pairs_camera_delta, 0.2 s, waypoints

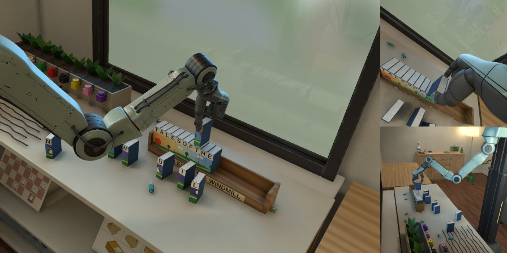R 51 -14 1228, -15 84 52, 58 -36 73, 34, tips 19 19 149, 19 91 150, 8 54 76, -14 51 67. Base. Camera 1591, 12 -85 -52

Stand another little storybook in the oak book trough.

position x=+44 y=+18 z=-12 rotation rx=+0.4 ry=+0.3 rz=-0.5 grip=-15 thumb thumb_x=+1 thumb_y=+17 thumb_z=-3 index index_x=+2 index_y=-16 index_z=-3 middle middle_x=+0 middle_y=+0 middle_z=+0 ring ring_x=+0 ring_y=-1 ring_z=+1 | base forward=+0 left=+0 turn_left=+0.0
